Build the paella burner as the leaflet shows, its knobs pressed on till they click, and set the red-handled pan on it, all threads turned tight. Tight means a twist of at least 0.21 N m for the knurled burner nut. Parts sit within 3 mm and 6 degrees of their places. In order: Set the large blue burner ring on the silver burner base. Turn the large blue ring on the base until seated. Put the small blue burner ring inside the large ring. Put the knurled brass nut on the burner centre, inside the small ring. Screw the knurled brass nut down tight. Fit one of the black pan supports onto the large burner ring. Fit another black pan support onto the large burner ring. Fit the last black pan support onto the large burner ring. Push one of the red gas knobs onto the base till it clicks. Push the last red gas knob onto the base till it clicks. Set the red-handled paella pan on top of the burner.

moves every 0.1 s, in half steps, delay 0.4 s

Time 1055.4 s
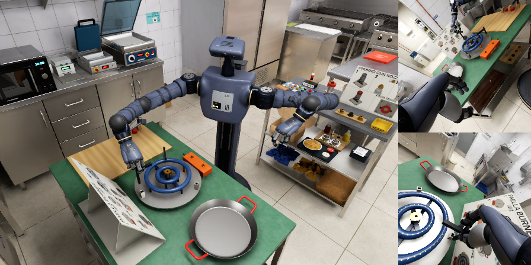C535 R441693449505600501563498423005t514536625i524556625m506557626r490543556l478542551e431665540 L599677486500600500592500540036t514479624i524428625m507428625r490460565l479461559e674654547

hold
hold
Rt503515495i497490496
R500502500
R500506500500502500500
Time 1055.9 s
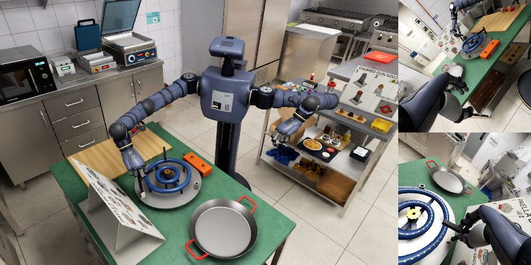C535 R441697448505600501566498425005t514536625i524556625m506557626r490543556l478542551e432666539 L599677486500600500592500540036t514479624i524428625m507428625r490460565l479461559e674654547

R503508501501504502500
R503510501501504502500
R503510501501504502500
R500510500
R500510500
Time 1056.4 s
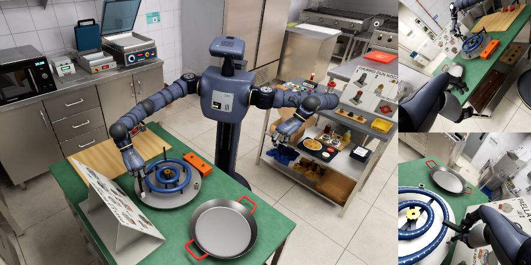C535 R441698447504600501565498424005t514536625i523556625m506557625r490543556l478542551e432667540 L599677486500600500592500540036t514479624i524428625m507428625r490460565l479461559e674654547

R500510500
R500510500
R500510500
R500510500e497498503
R500510500
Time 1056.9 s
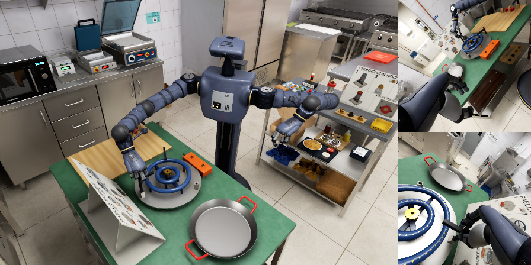C535 R442701448503600501563499422005t514536625i523556625m506557625r490543556l478542551e431668540 L599677486500600500592500540036t514479624i524428625m507428625r490460565l479461559e674654547

R499508503
R501510502
R500510500
R502510499
R500510500
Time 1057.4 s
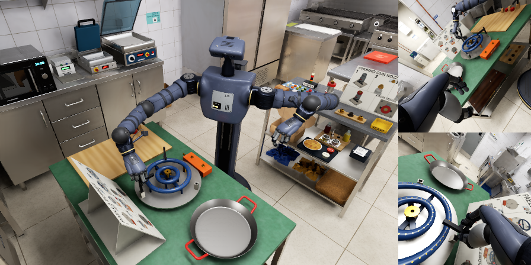C535 R442704447503600501563499422005t514536625i523556625m506557626r490543556l478542551e431669541 L599677486500600500592500540036t514479624i524428625m507428625r490460565l479461559e674654547

R500510500
R500508500
R501504502
hold
hold
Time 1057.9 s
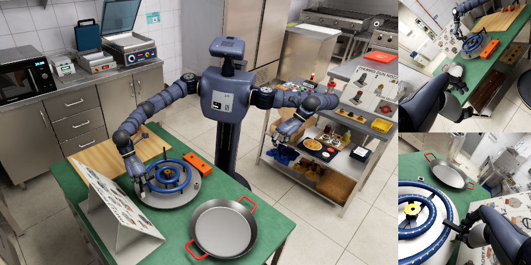C535 R442708447503600501563499422005t514536625i523556625m506557626r490543556l478542551e431671541 L599677486500600500592500540036t514479624i524428625m507428625r490460565l479461559e674654547

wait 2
R500502500t502511497i498492497m500495498
Rt501504499i499497499m500498499
Rt500499500i500501500m500501500
Rt500498500i500502500m500502500
Rt500497500i500503500m500504500
Rt500496500i500504500m500505500
Rt501492500i500509500m500508500r500498504l500498504
Rr500499503l500499503
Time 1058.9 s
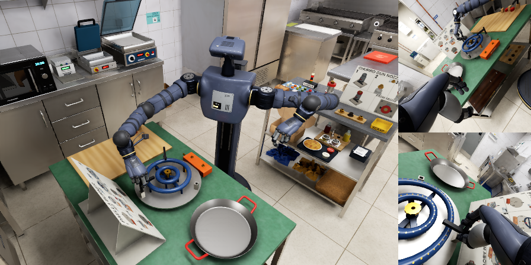C535 R442709448503600501563499422007t514535625i523556626m506557626r490543556l478542551e431671541 L599677486500600500592500540036t514479624i524428625m507428625r490460565l479461559e674654547

Rt501496499r500498507l501498506
Rr500499504
Rl500500503
Rr500500502l500500502
R500494500r500500502l500500502
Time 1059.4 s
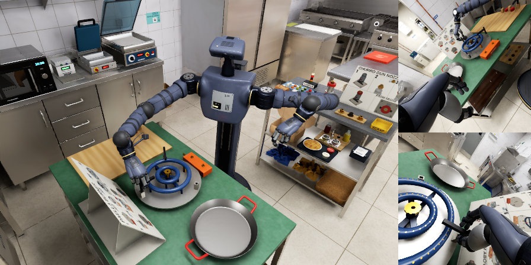C535 R442709448503600501563499422025t515527625i523566625m506567626r490541559l478540554e431671541 L599677486500600500592500540036t514479624i524428625m507428625r490460565l479461559e674654547

R500474500r500500502
R500452500r500500502
R500444500
R501450502
R498470501
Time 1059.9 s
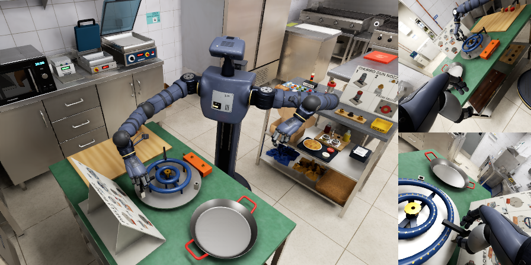C535 R442708448503600501563499422025t515526624i523567625m506567626r490540564l478539559e431671541 L599677486500600500592500540036t514479624i524428625m507428625r490460565l479461559e674654547

hold
hold
R500500500
hold
B500500495
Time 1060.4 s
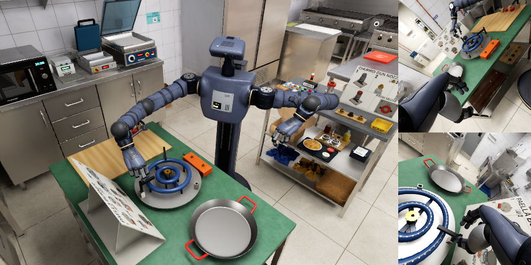C535 R442697448503600501563499422025t515526624i523567625m506567626r490540566l478539559e431666540 L599677486500600500592500540036t514479624i524428625m507428625r490460565l479461559e674654547

B500500487
B500500477
R496500502 B500500469
L496500500 B500500460
R496500502 B500500452
B500500445
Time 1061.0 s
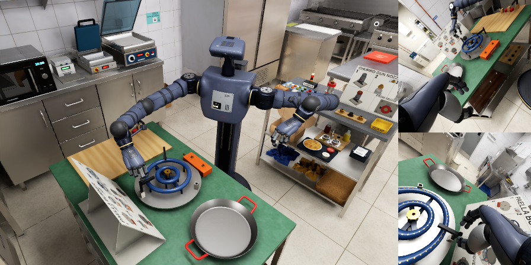C535 R440697449503600501562499421025t515526624i523567625m506567626r490540566l478539559e430666542 L598677485500600500592500539036t514479624i524428625m507428625r490460565l479461559e673654545

B500500439
L498498501 B500500433
R499500503 B500500428
B500500424
B500500421
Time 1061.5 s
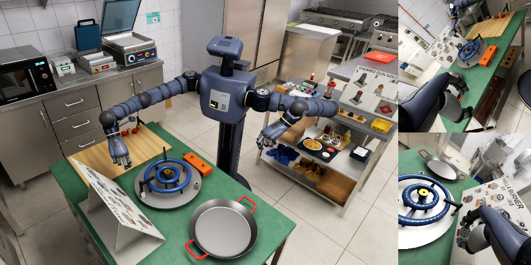C535 R417697468503600501549499413025t515526624i523567625m506567626r490540566l478539559e423666561 L579677478500600500597500523036t514479624i524428625m507428625r490460565l479461559e663654525

R499498501 B500500419
B500500418
B500500419
B500500420
B500500422
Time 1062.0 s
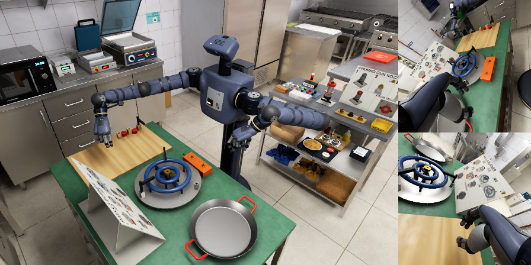C535 R387697509503600500523499403025t515526624i523567625m506567626r490540566l478539559e418666596 L545677474500600500600500496036t514479624i524428625m507428625r490460565l479461559e639654496

B500500426
B500500430
R503500499 B500500436
B500500442
R501500498 B500500449
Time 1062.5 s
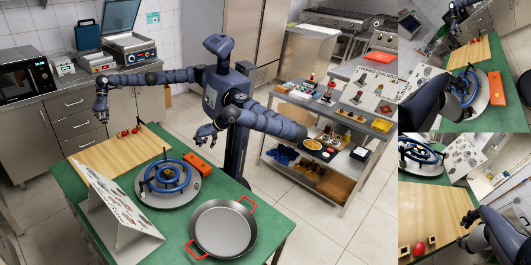C535 R368697561503600499493499400025t515526624i523567625m506567626r490540566l478539559e424666635 L508677480500600500594500466036t514479624i524428625m507428625r490460565l479461559e605654472

B500500456
B500500465
R500498498 L502500498 B500500473
B500500482
R501500496 L502500498 B500500492
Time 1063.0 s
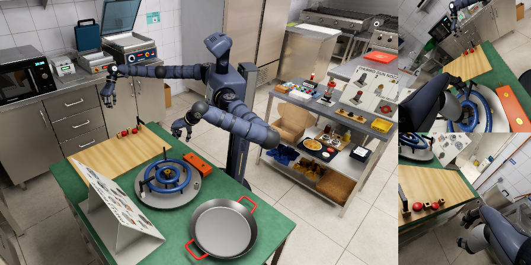C535 R365697606503600498468499405025t515526624i523567625m506567626r490540566l478539559e439666665 L481677493500600500583500444036t514479624i524428625m507428625r490460565l479461559e570654461

R500500496 L502500498
hold
hold
hold
hold
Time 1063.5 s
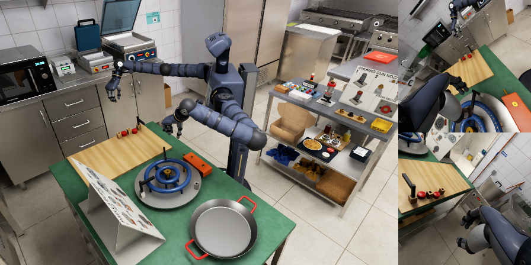C535 R366697619503600498461499408025t515526624i523567625m506567626r490540566l478539559e443666671 L473677498500600500578500438036t514479624i524428625m507428625r490460565l479461559e562654460

E512500
E538500
E568500
E587500
E584500
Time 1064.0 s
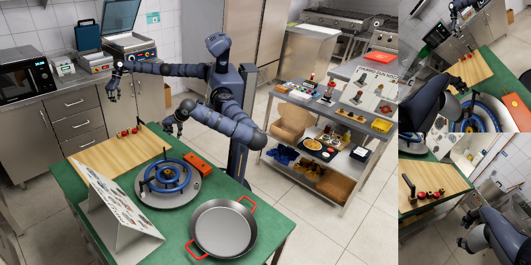C535 R366697619503600498461499408025t515526624i523567625m506567626r490540566l478539559e443666671 L474677498500600500578500438036t514479624i524428625m507428625r490460565l479461559e563654460

E559500
hold
hold
hold
hold
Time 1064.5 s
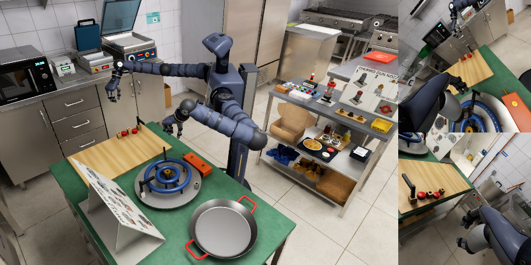C535 R366697618503600498461499408025t515526624i523567625m506567626r490540566l478539559e443666671 L474677497500600500578500438036t514479624i524428625m507428625r490460565l479461559e563654460

hold
hold
R522494514500502500500 L485506521500512500500t501497500i500502500m500502500
R547490531500504500500 L465512546500526500500t501496500
R570486550500506500500 L445520574500540500500t501486497i499507499m500506498r500500499l500500499
R587482561500508500500 L432526592500552500500t500498500i500501500m500501500r500500501l500500501
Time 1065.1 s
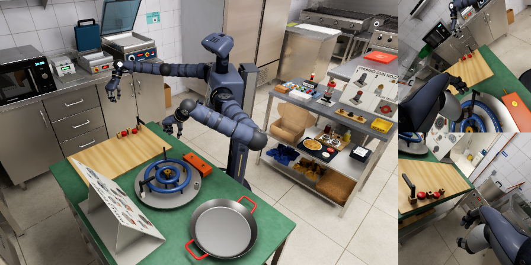C535 R366697618503600498461499408025t515526624i523567625m506567626r490540566l478539559e443666671 L474677497500600500578500438036t514479624i524428625m507428625r490460565l479461559e563654460

R598478565500508500500 L425528599500556500500t501488497i499507499m500506499r500500499l500500499
R604476564500508500500e573500603 L425528599500556500500t500504501i500500501m500500501r500500501l500500501
R606476565501510498500e582488600 L425528599499558502500t500494498i500504499m500503499r500500499l500500499
R606476568501510498500 L427528600499558502500t499507502i500498501m500498501r500500501l500500501e343520545
R605478569499508497500 L425528602502556501500i500498500m500499501
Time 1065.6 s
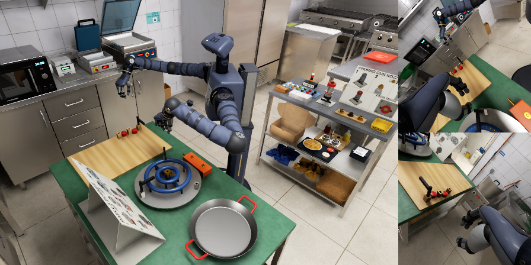C535 R383693630501600498456499410026t515526624i523567625m506567626r490540566l478539559e451670690 L461682515501600500553500415023t515471623i524433625m507432624r490460566l479461559e541656456

R604478568499508497500 L424526601502556501500
R604476568501508498500 L424528601499558502500
R605476567501508498500 L424528601499558502500
R605476567501510498500 L425528602501556503500e390504622
R603476566500510500500 L427528600501556503500e403496635
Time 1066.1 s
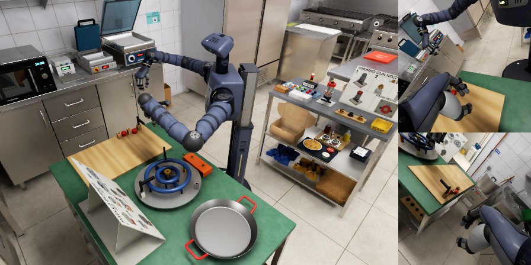C535 R411687648500600499449499414026t515526624i523567625m506567626r490540566l478539559e474668716 L440690542501600500502500400025t515473624i523433625m507433625r490460566l478461560e497662465

R599476564500508500500 L430526595501554503500e418494645
R593478559501506498500 L433524590499552502500e435488655
R575484546499506497500 L446520572499542502500e455480639
R553488532498504499500e578480492 L461514551499530502500e476482607
R527492517 L478508524501514503500
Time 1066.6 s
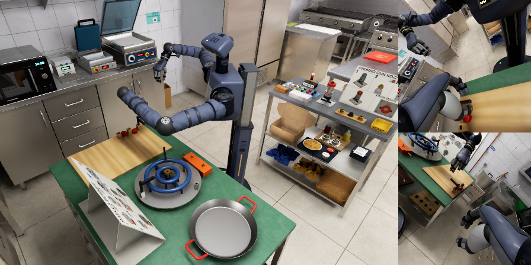C535 R438681666499600500441499419026t515526624i523567625m506567626r490540566l478539559e508656731 L419697569501600500450500413026t515474625i523433625m507433625r490460566l478461560e464665497

L491502506501504503500
R501500498 L498498496
L499498497500500500500
hold
R500500500500502500500
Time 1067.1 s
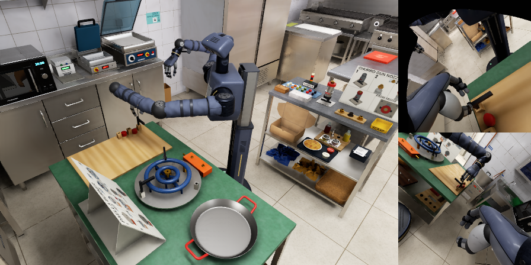C535 R453677675499600499438499421026t515526624i523567625m506567626r490540566l478539559e534647731 L409701584500600500428500431026t515474625i523433625m507433625r490460566l478461560e453662528

R500500500 L502500501
hold
L499502497
L499512497
L501526498
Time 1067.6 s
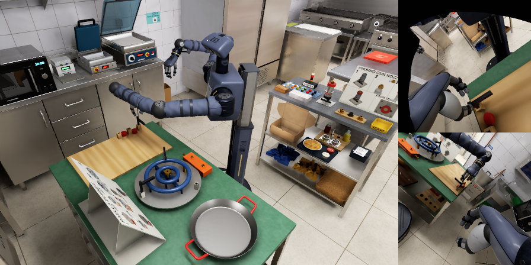C535 R453677675500600499438499422026t515526624i523567625m506567626r490540566l478539559e534647731 L409701583500600500427500431026t515474625i523433625m507433625r490460566l478461560e453662529

L501536498
L501536498
L501532498
L501528498
L500518500
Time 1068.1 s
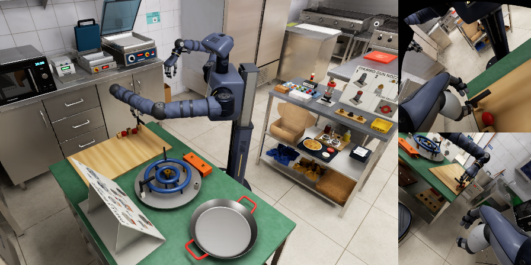C535 R453677675500600500438500422026t515526624i523567625m506567626r490540566l478539559e534647731 L409706583500600500427500431026t515474625i523433625m507433625r490460566l478461560e454665528

hold
hold
Lt500495500i500502500m500504500
Lt500494500i500504500m500505500
Lt500494500m500505500
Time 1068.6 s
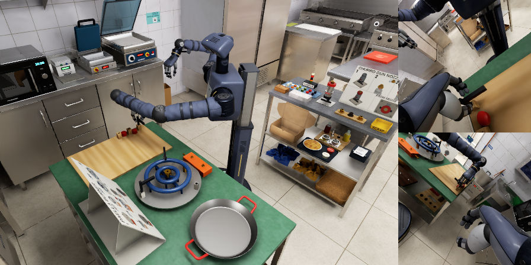C535 R453677675500600500438500422026t515526624i523567625m506567626r490540566l478539559e534647731 L409712583500600500428500431026t515474625i523433625m507433625r490460566l478461560e454668528

Lt500495500i500504500m500506500
Lt500495500i500504500m500505500
Lt500495500i500504500m500506500
Lt500495500i500504500m500506500
Lt500500499i500504500m500501499
Lt500500499i500505500
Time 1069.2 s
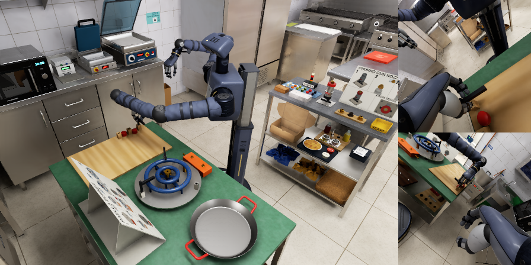C535 R453677675500600500438500422026t515526624i523567625m506567626r490540566l478539559e534647731 L409712583500600500428500431015t515467625i523437625m507439626r490460566l478461560e454668528

Li500505500
Lt500496499i500500499m500502499
Lt501489498i499502499m499505499r500500498l501500498
Lt502484496i499504498m499507498r500500497
Lt502484495i499506498m499508497l501500497
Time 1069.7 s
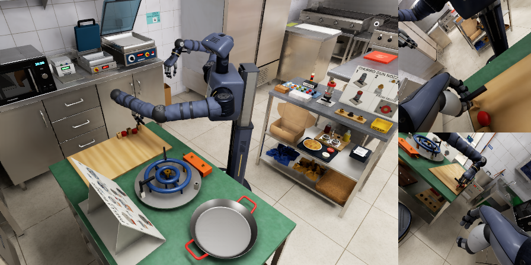C535 R453677675500600500438500422026t515526624i523567625m506567626r490540566l478539559e534647731 L409712583500600500428500431008t515466625i524443626m507442625r490460566l478461560e454668528

Li499508497m500509496r500500497l501500497
Lr500500497
L501498498l500500498
L501478498t501485495r499500497l500500498
L501454498
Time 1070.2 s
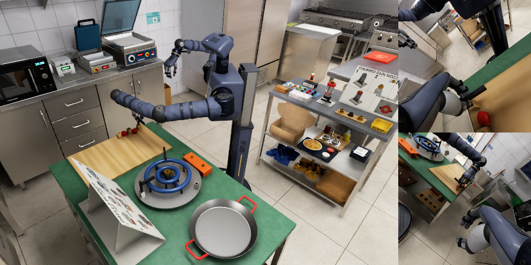C535 R453677675500600500438500422026t515526624i523567625m506567626r490540566l478539559e534647731 L409712583500600500428500431005t515463625i524443625m506443626r491460563l479461557e454668528

L502430501r500499497l500499498
L502416501e497454505
L500412500e496448507
L500414500r499499498l500499498e497448512
L500430500
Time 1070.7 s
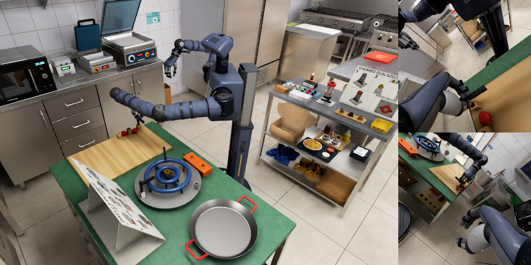C535 R453677675500600500438500422026t515526624i523567625m506567626r490540566l478539559e534647731 L409706583500600500428500431005t515464625i524443625m507444625r490460559l479461554e454664528

L500446500
L501472498i498507498r500498499l500499499
L501490498
hold
hold
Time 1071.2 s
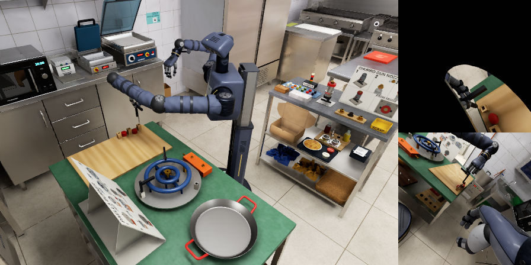C535 R453677675500600500438500422026t515526624i523567625m506567626r490540566l478539559e534646731 L408684583500600500428500431005t515464625i524443625m507444625r490459556l478459551e453652531

B500500502
L502498501 B500500510
B500500523
R499498497 B500500537
R499498494 L499500494 B500500548
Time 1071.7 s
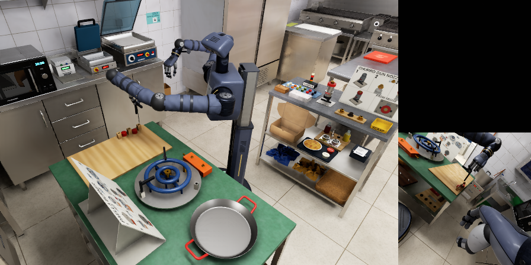C535 R453677675500600500438500422026t515526624i523567625m506567626r490540566l478539559e534646731 L408682583500600500428500431005t515464625i523443626m507444625r490457556l478458551e453652531

B500500558
R500500497 L501500496 B500500566
L503498497 B500500571
R501500499500498500500 B500500575
L501498499500498500500 B500500576
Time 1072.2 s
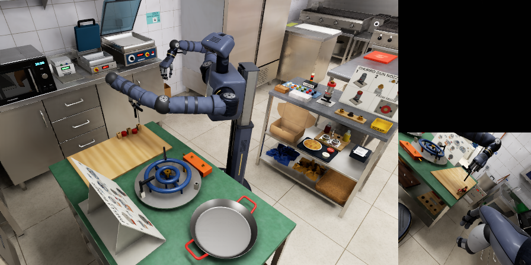C535 R444677663500600499448499415026t515526624i523567625m506567626r490540566l478539559e514646728 L411682566500600500437500423005t515464625i523443626m507444625r490457556l478458551e464651518

B500500575
R500498500 L501498502500500500500 B500500571
L501498502 B500500566
B500500558
B500500549
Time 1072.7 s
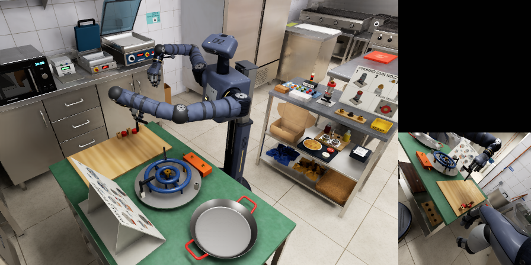C535 R430677635500600499471499404026t515526624i523567625m506567626r490540566l478539559e485647717 L423682533500600500458500409005t515464625i523443626m507444625r490457556l478458551e483652501

B500500538
R502500504 L499498503 B500500525
R501500504500502500500 B500500512
R500500504 L498498505
R500500504
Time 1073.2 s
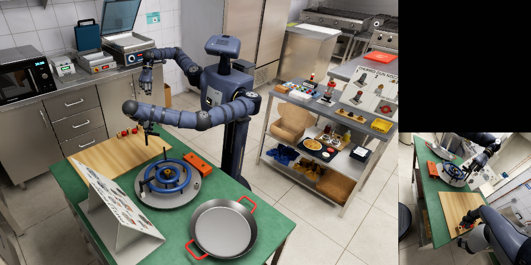C535 R424677605500600500496500400026t515526624i523567625m506567626r490540566l478539559e456647697 L442682504500600500482500402005t515464625i523443626m507444625r490457556l478458551e510652488

hold
hold
L509480495500488500500e515488484
L518466491500476500500e538480464
L530476484500462500500t501486495m498509495e564494444
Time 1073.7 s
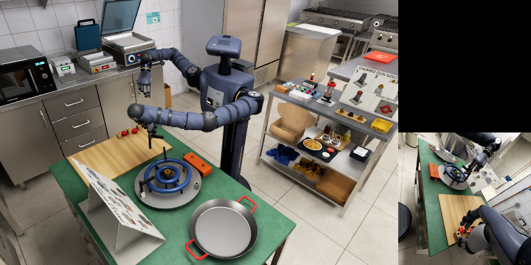C535 R424677602500600500499500400026t515526624i523567625m506567626r490540566l478539559e454646695 L445682502500600500485500401005t515464625i523443626m507444625r490457556l478458551e512652488

L538496481502450499500e580512433
L541506478502444499500e591524435
L540510476502442499500e590528444
L536510478503442501500
L537508479503444501500
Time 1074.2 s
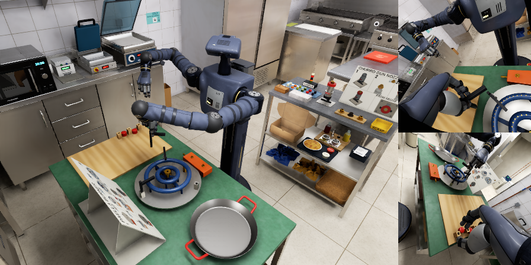C535 R424677602500600500499500400026t515526624i523567625m506567626r490540566l478539559e454646696 L449678499500600499507499400005t515464625i523443626m506444625r490457556l478458551e524650477

L536506478500444500500
L536508476500442500500
L536510476502442499500
L536510476502444499500e573496485
L534510476502444499500e573488489
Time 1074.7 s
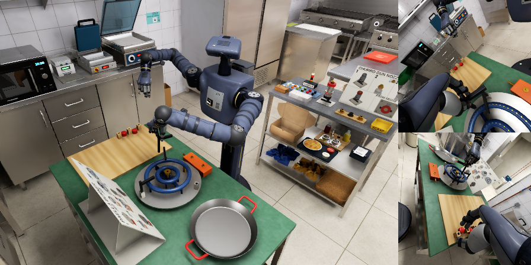C535 R424677601500600500499500400026t515526624i523567625m506567626r490540566l478539559e454647695 L459680494500600501553501415005t515464625i523443626m505444625r490457556l478458551e543655466

L534510476502444499500
L533508475502444499500
L532506473500444500500
L534508472500444500500
L534508472500442500500
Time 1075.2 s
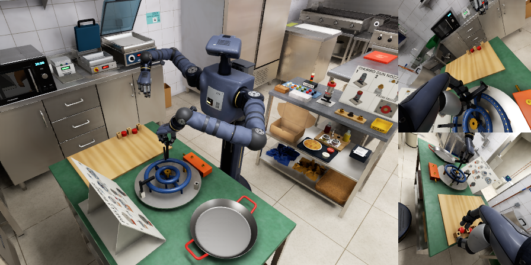C535 R424677601500600500499500400026t515526624i523567625m506567626r490540566l478539559e454646695 L468683487500600501589501454005t515464625i523443626m505444625r490457556l478458551e564654461

L534508472500442500500
L534510472500444500500t500485495i499507497m500508497
L534510472500444500500
L534508470500442500500e522492502
L535508469502442499500
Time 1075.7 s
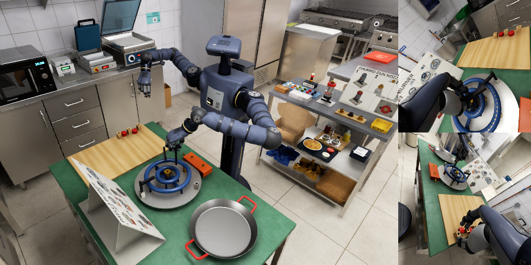C535 R424677601500600500499500400026t515526624i523567625m506567626r490540566l478539559e454646695 L477686480499600502600501506005t515464625i523443626m505445625r490457556l478458551e579653461

L535508469502444499500
L535510468500444500500
L535510468500444500500
L537512467500442500500
L535516469500446500500
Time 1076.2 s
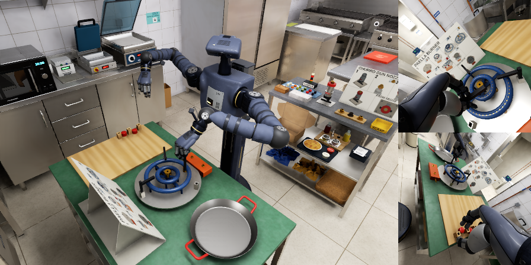C535 R424677601500600500499500400026t515526624i523567625m506567626r490540566l478539559e454647695 L487688472498600501582501557005t515464625i524444625m506444625r490457556l478458551e586652462

L526528477500460500500e496506500
L516538485500474500500e496508500
L509528495e500506500
hold
L500498500499500498500
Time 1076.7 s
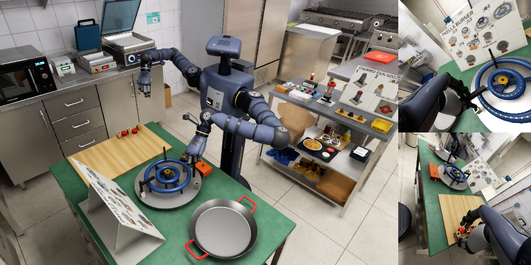C535 R424677601500600500499500400026t515526624i523567625m506567626r490540566l478539559e454646695 L497693462496600500539502592005t515464625i524444625m506444625r490457556l478458551e587653462

hold
hold
L500500500
L500504500
L500508500
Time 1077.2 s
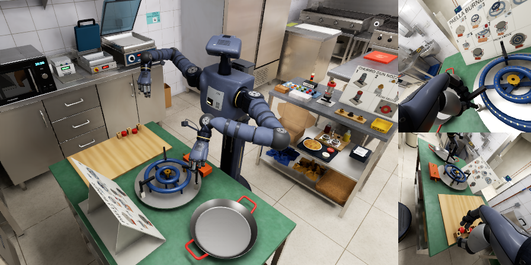C535 R424677601500600500499500400026t515526624i523567625m506567626r490540566l478539559e454646695 L499697461497600500532502595005t515464625i524444625m506444625r490457556l478458551e586654462

L500510500502502499500
L499510498
L501510497
L502510499
L501510502t500486495m500509495
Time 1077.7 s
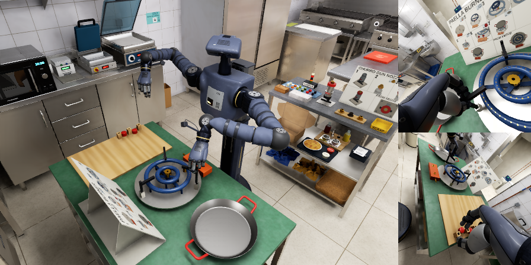C535 R424677601500600500499500400026t515526624i523567625m506567626r490540566l478539559e454646695 L499699461497600500532501595005t515464625i524444625m506444625r490457556l478458551e586655462

L500510500
L500510500
L500510500
L501512502
L501512502
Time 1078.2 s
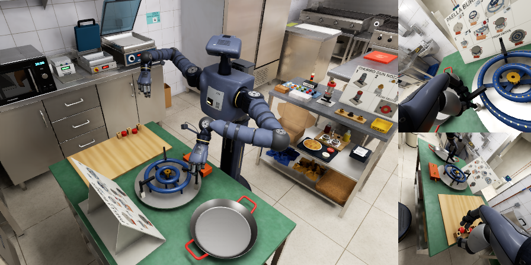C535 R424677601500600500499500400026t515526624i523567625m506567626r490540566l478539559e454646695 L499701460497600500532501595005t515464625i524444625m506444625r490457556l478458551e587656462

L500510500
L500508500
L500510500
L500510500
L500510500
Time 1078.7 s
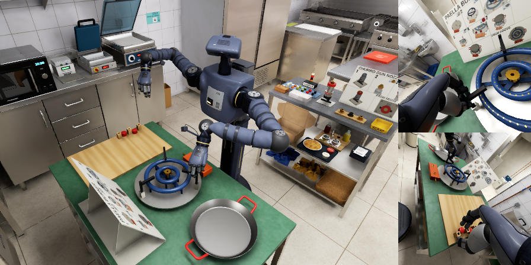C535 R424677601500600500499500400026t515526624i523567625m506567626r490540566l478539559e454646695 L499705460497600500532501595005t514465625i524444625m506445625r490457556l478458551e587657462

L500510500
hold
hold
hold
E486500
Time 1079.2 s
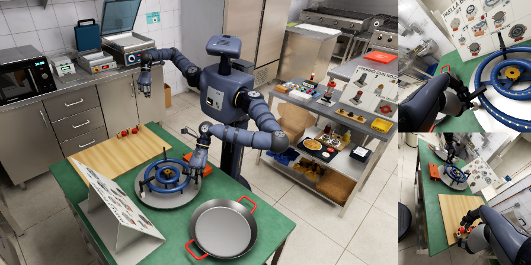C535 R424677601500600500499500400026t515526624i523567625m506567626r490540566l478539559e454646695 L499708460497600500532501595005t514465625i524444625m506445625r490457556l478458551e587658462

E459500
E426500
E402500
E394500
E407500
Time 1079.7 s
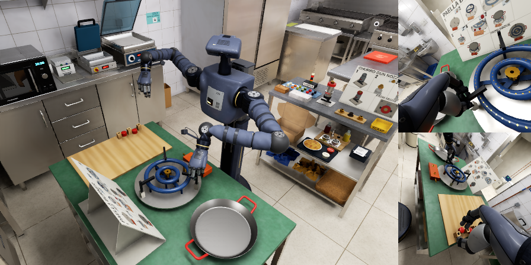C535 R424677601500600500499500400026t515526624i523567625m506567626r490540566l478539559e454646695 L499709460497600500532501595005t514465625i524444625m506445625r490457556l478458551e586659462

E437500
hold
hold
hold
hold
